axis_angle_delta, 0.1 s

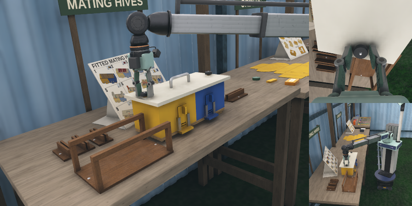R 1068 -91 172, 1 0 -100, -70 72 0, 37. Camera 1206 748 408, -19 -93 -31, -97 23 -10

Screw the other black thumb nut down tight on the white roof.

position: 0.0 0.0 0.0; rotation: 0.00 0.00 1.00 6.6; gripper: 0.0
